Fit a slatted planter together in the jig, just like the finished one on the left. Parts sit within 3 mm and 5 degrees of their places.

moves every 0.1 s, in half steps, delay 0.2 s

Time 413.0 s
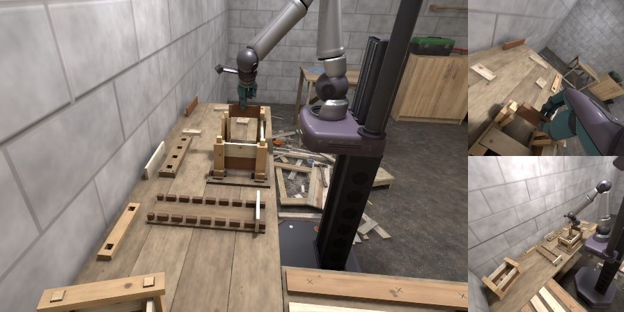C531 R512604525501600501507499600005t515537624i524558625m507557625r490543556l478542551e572490511

R502500500
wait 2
R502500502
R502502502
R502504502
R502508502
R500510502
R500512502
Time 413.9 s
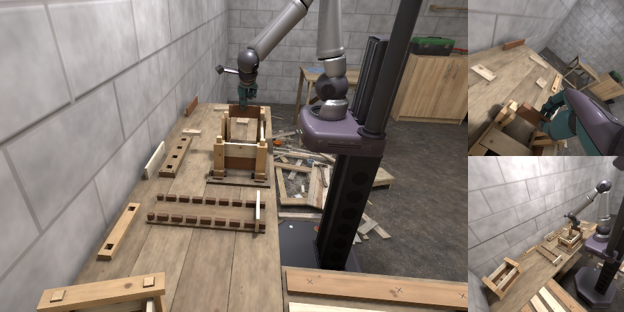C531 R512605525500600501507499600005t515537624i524558625m507557625r490543556l478542551e572490511

hold
R502504500t501511497i499494498
hold
hold
hold
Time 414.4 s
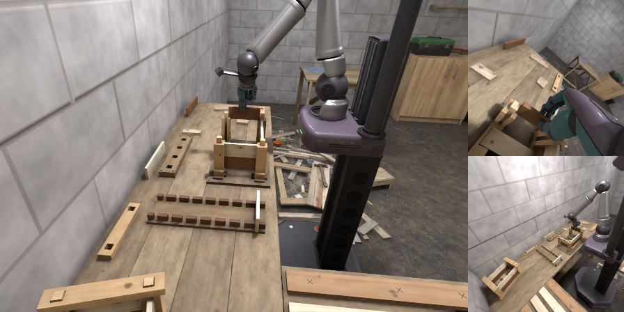C531 R511607525500600501507499600005t515537624i524557625m507557625r490543556l478542551e570491512

hold
R502518502498500500500
R502536502
R502558502
R502568502498500500500
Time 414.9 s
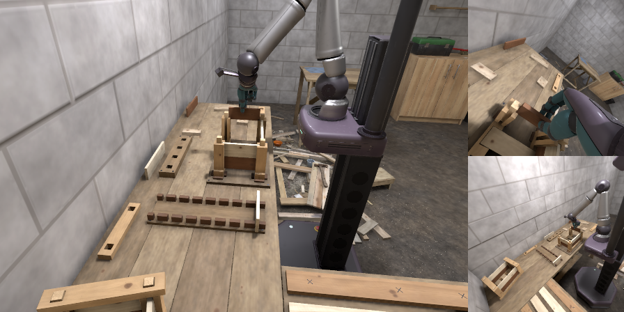C531 R512608525500600500507500600005t515536625i524557625m507557625r490543556l478542551e570491512

R502576502
R502578502
R502576500e425538524
R502570500e428540522
R504558499
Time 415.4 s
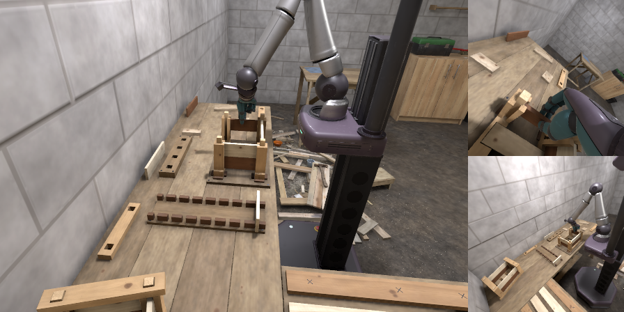C531 R512620525500600499507501600005t515536625i524557625m507557625r490543556l478542551e557495516

R504544501
R504526501
hold
hold
hold
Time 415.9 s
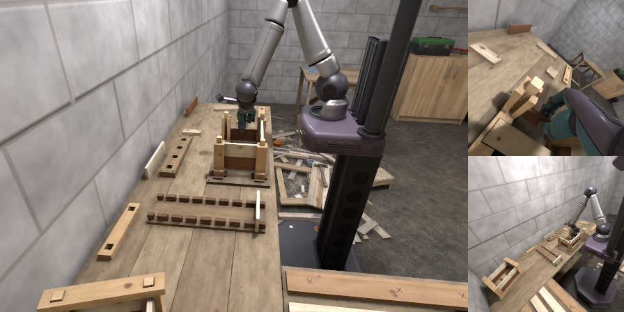C531 R512632525500600499507501600005t515536625i524557625m507557625r490543556l478542551e546502519

Rt501509497i499496498m499495498
R502500500t500503499i500499499m500498499
R502498500t500499500i500501500m500501500
Rt500497500i500503500m500503500
Rt500495500i500505500m500505500
Rt500494499i500506500m500506500r500499502l500499504
Rt500497500i500503501m500504500r500498506l500499503
R502498502t500499500r500499504l501498506
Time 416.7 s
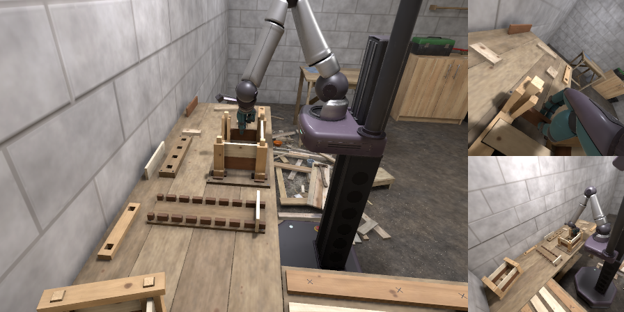C531 R512632525500600499507501600012t515533625i523560625m506560625r490543556l478542551e546502519

Rl501499503
Rr500500502l500500503
R502494502l500500502
R502474502r500500502
R499448506500498500500t500499500i500501500m500501500r500500502
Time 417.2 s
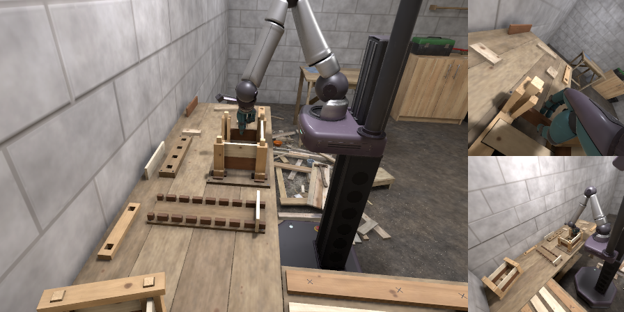C531 R512632525500600499507501600018t515530625i523563626m506564625r490541561l478540557e546502519

R491430538500484502500r500500502l501500501
R478428576501468504500r500500502
R465448618501452506500l501500501e583470515
R457474645503442506500r500499501e557486533
R451496660503436506500
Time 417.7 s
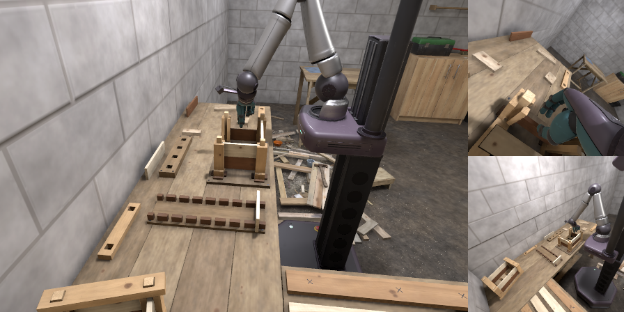C531 R510623529500600499501501600020t515529625i523564626m506564625r490541565l479539559e556496518

R445510663505434505500r500499501
R439514662505434507500
R433516658505434507500
R426516655505436507500
R420516654505438505500
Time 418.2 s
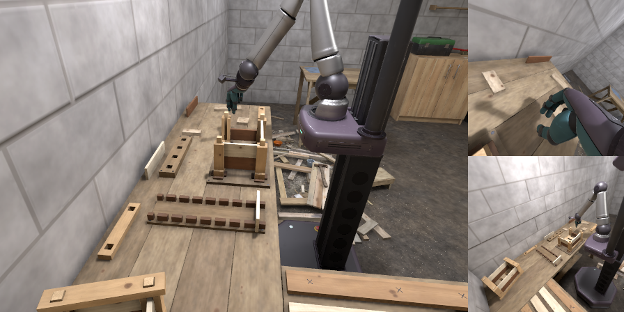C531 R500621558496600500461498592020t515529625i524564626m506565625r490540566l479539559e563496527

R411516649505440505500
R405514646505442505500
R398514641507444505500
R393512638507446507500
R387512632507448507500e429602570
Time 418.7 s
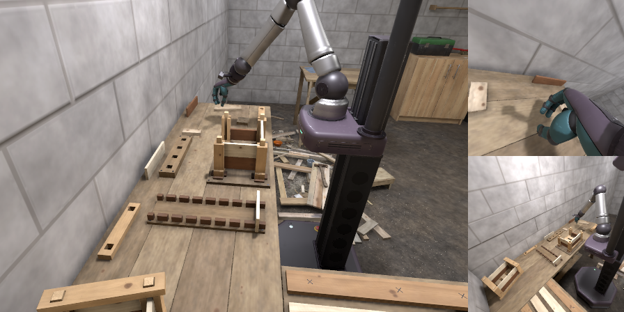C531 R483624588493600500427494568020t515529625i524564626m506565625r490540566l479539559e558506543

R384512629507450505500e429618570
R387512622507452505500e430632568
R393514615507454505500e434648565
R405514604507460505500e444654560
R415516588505464503500e450668551
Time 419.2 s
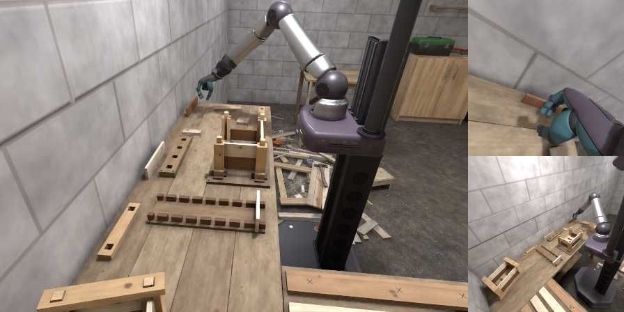C531 R462626614489599501408489539020t515529625i524564626m506565625r490540566l479539559e544525556

R434522565505472503500e463658543
R455530540
R476528519502490502500
hold
hold
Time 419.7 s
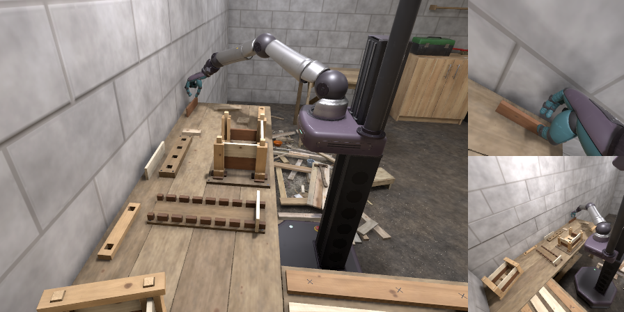C531 R446630632487599501402487516020t515529625i524564626m506565625r490540566l479539560e535554566

R500500500
hold
hold
R502500498
R499512496500500502500
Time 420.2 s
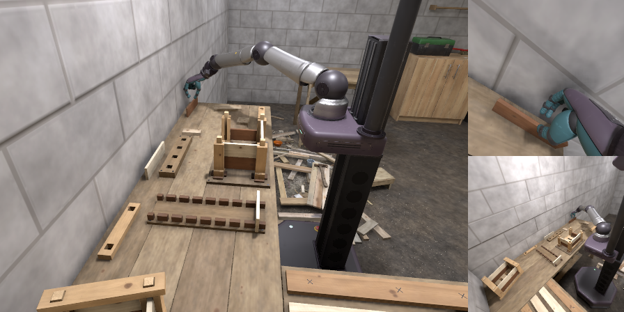C531 R444632633487599502402486514020t515529625i524564626m506565625r490540566l479539559e534560567

R499526496
R499540496
R500546498
R502542498
R502532498t500506500i500495500m500496500
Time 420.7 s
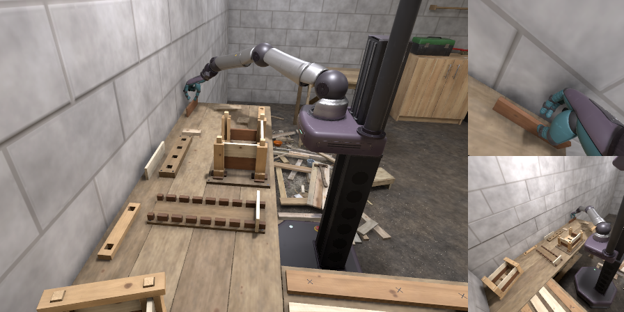C531 R444634633486599502402486514020t515529625i524564626m506565625r490540566l479539559e534562567

R502518498
Rt500506500i500494500m500496500
R502502498t500505500i500494500m500495500
Rt500505500i500494500
Rt500500499i500499499m500495500
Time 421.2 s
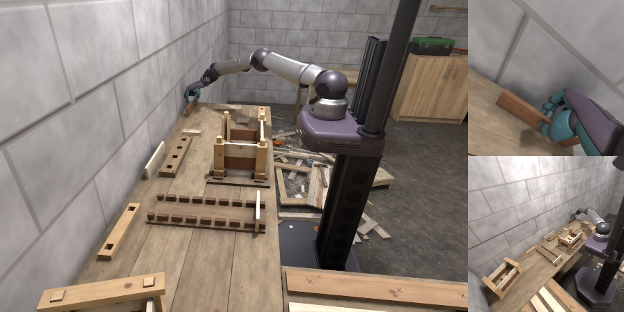C531 R444642633486599502402486514011t515534625i524560626m506561625r490540566l479539559e533567568

Rt500504499i500497499m500499500
Rt501509497i499495498m500498499r500500499l500500499
Rt501514496i499493498m500497498r500500497l500500497
Rt501514495i498492497m499495497
Rt501513496r500500497
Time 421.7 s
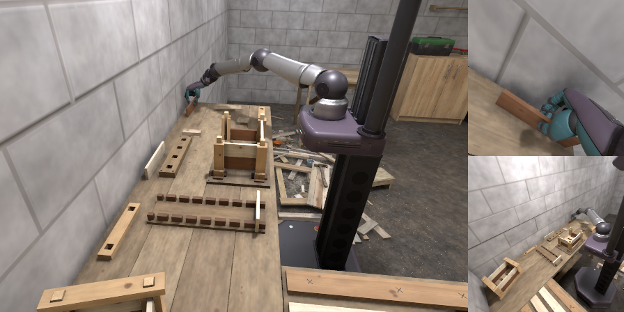C531 R444642633486599502402486514007t515535625i524557626m506557626r490540566l479539559e533567568

Rr500500497l501501498
Rl501501498
R501496496t502513496r500500497l501501498
R503496494i499493498r500501497l500500498
hold
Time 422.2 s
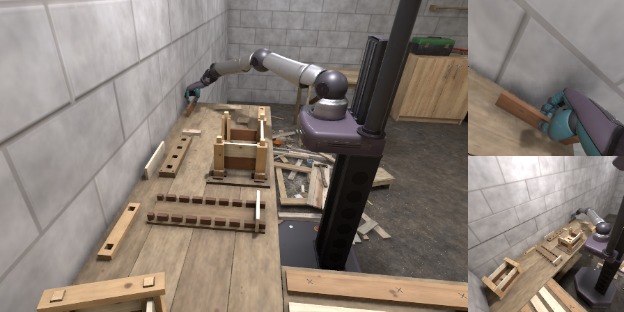C531 R444642633486599502402486514005t514536625i524556626m506557625r490540561l479540555e533567568

Rr500501497l500500498
hold
hold
R501474496r500501499l500501499
R505450489
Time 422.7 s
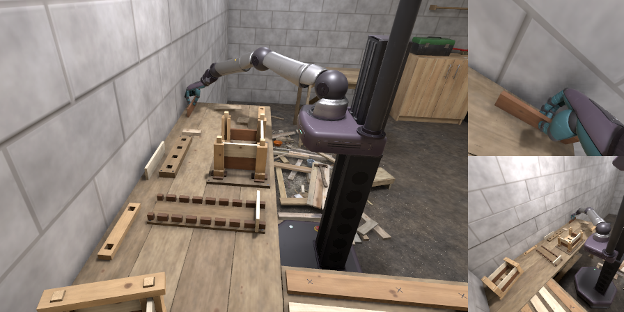C531 R444642632486599502402486514005t514536625i524556626m506557625r490541557l479540552e533566567

R512416468
R522398442r499501499e521356473
R534396409e535328459
R544408381e547326447
R552428360500498498500e552338438
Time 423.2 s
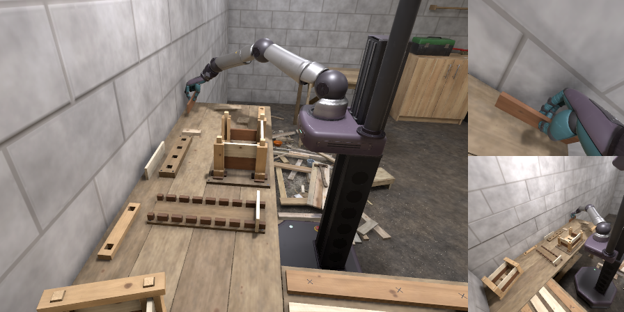C531 R445632629486599502402486515005t514536625i524556626m506557625r490542556l478541551e534554565

R556446349e556358436
R558458345e558376436
R559464343e562392437
R559464343499500496500e562402435
R559466343
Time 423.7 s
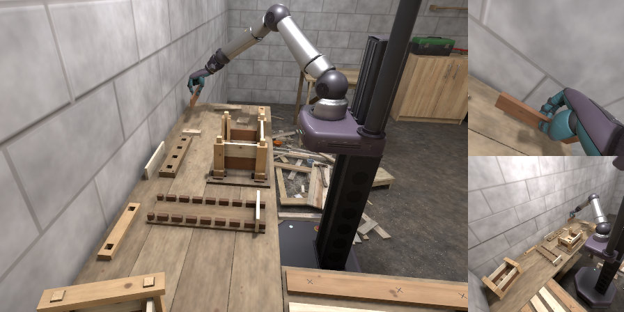C531 R454618604486599502402485514005t514536625i524556626m506557625r489542556l478542551e545522554

R559464343
R559466343
R560466345498498498500
R560466345e563442429
R560466347e562448425
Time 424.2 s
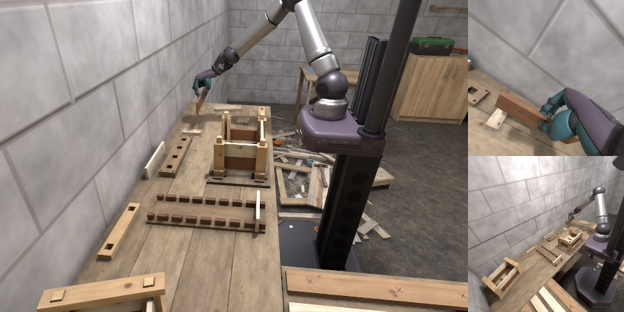C531 R464612577487599502402487514005t514536625i524556626m506557625r489542556l478542551e558505542

R558466345499500496500e560450419
R558466345e558454407
R556468349e553458396
R550472374t503513496i498492497m500495498r500501500e543468401
R539478402e535476415
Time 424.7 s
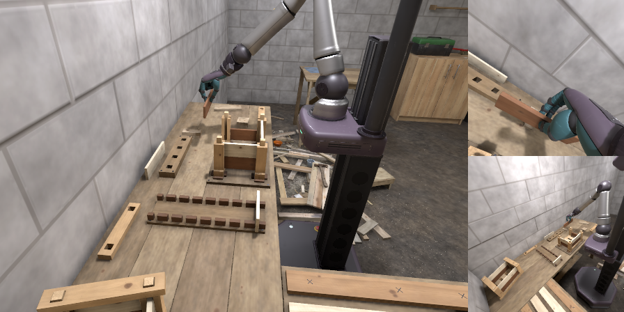C531 R476604543488599502402488514005t514536625i524556626m506557625r489542556l478542551e570494527

R531482427e529484429
R526486438e526490436
R524488442498498498500e526492440
R522490451e522494451
R517490461e519496463
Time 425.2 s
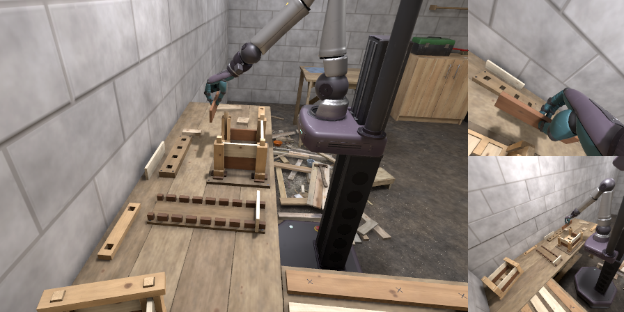C531 R483600523489599502402489514005t515536625i524556626m506557625r490543556l478542551e577489511

R514492470e514496472
R511494474e515498476
R511494474e513498478
R511494474e513500478
R511492474e515498478
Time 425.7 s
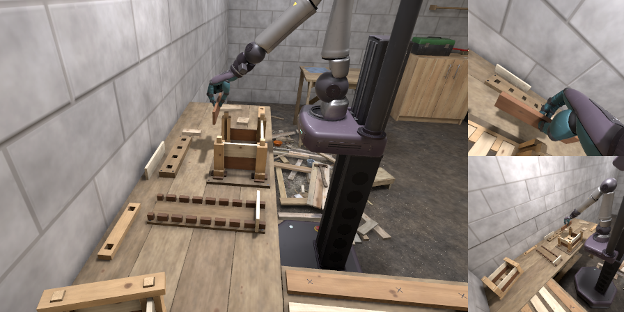C531 R486598515489599501401489514005t515536625i524556626m506557625r490543556l478542551e581488503

R511492474e515500480
R511494476e514500482
R511494476
R511494476
R511494474
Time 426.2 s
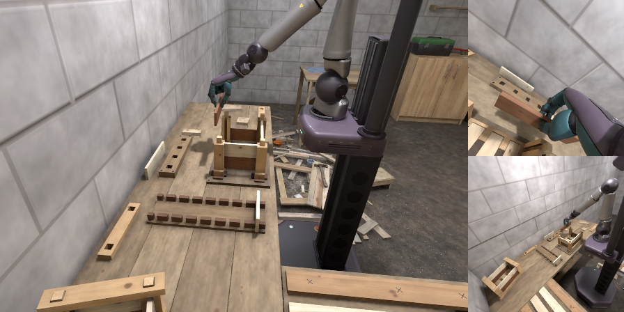C531 R488597510489599501401489513005t515536625i524556626m506557625r490543556l478542551e584488499

R510494472
R512494472
R512494472
R512494472
R512494470
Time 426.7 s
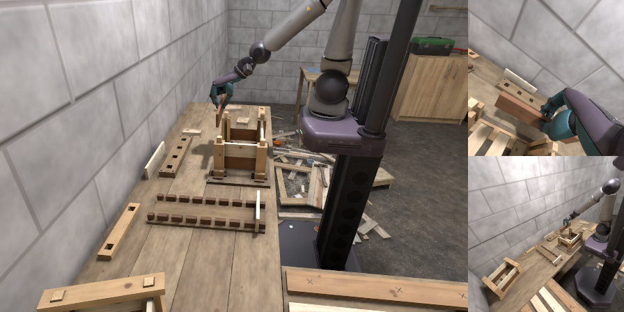C531 R490596505490599501401490513005t515536625i524556626m506557625r490543556l478542551e587488495

R512498470
R510506472
R509514477
hold
hold
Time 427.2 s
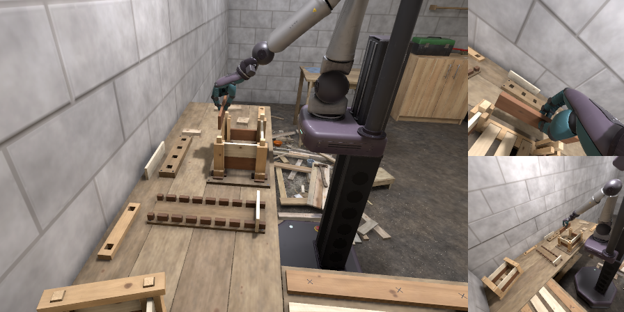C531 R492596499490599501401489513005t515536625i524556626m506557625r490543556l478542551e590488489

hold
hold
R502500502
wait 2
R502502502504502497500
R501504504508502497500
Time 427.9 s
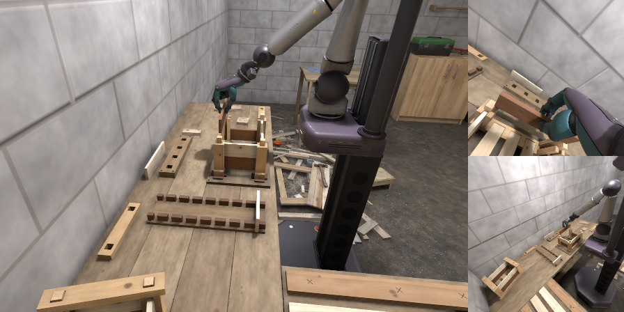C531 R493598497490599501401490513005t515536625i524556626m506557625r490543556l478542551e589489488

R501508504
R500512502
R502514498
R501514494
R501518494
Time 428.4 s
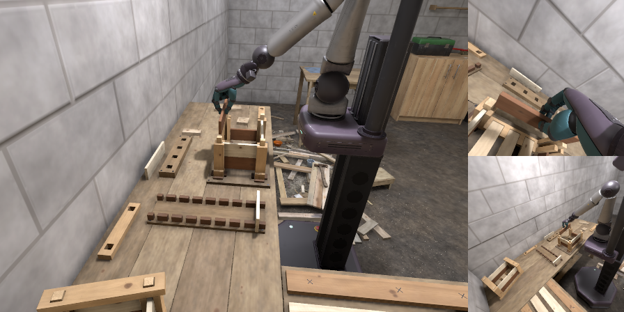C531 R493599497491600504401490514005t515536625i524556626m506557625r490543556l478542551e588489484

R502522498t504513496l500500499
R503528504496500499500
R503526510494500499500
R502518512490500501500
hold
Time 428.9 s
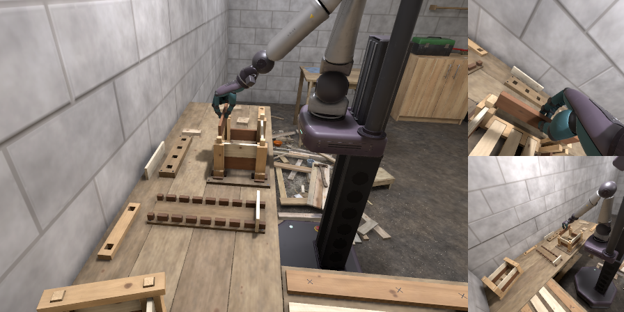C531 R493603496491600504401491514005t515536625i524556626m506557625r490543556l478542551e584490484

R501500506494500503500
hold
hold
R502498502498500500500
hold
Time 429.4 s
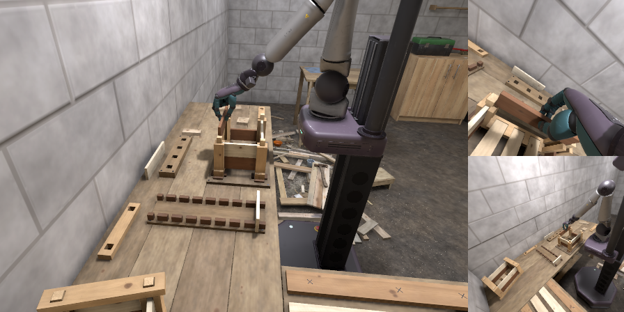C531 R493605497491600500401491514005t515536625i524556626m506557625r490543556l478542551e581489491

hold
hold
R500500502500498500500
R500500502498496500500
R498502502
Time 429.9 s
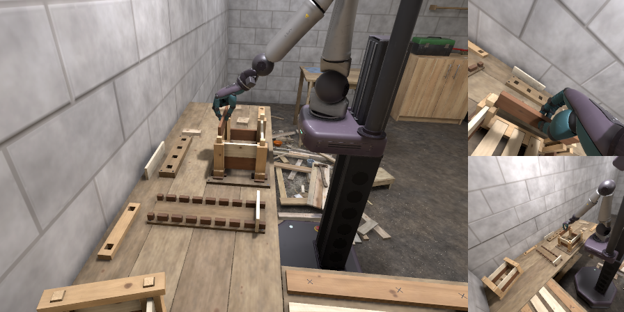C531 R493605497491600499401491514005t515536625i524556626m506557625r490543556l478542551e581489492

R500504502
R500508502500498500500
R502512500
hold
hold
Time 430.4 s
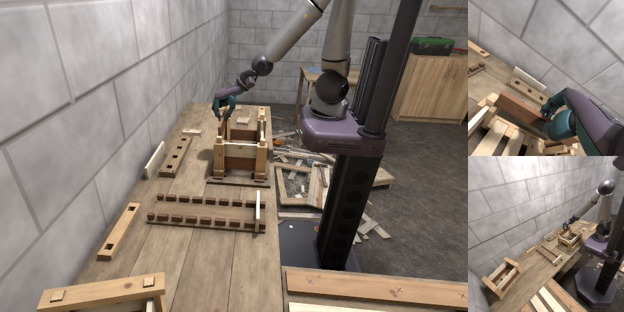C531 R492606497490600498401491513005t515536625i524556626m506557625r490543556l478542551e580489494

hold
hold
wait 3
R501500506
hold
hold
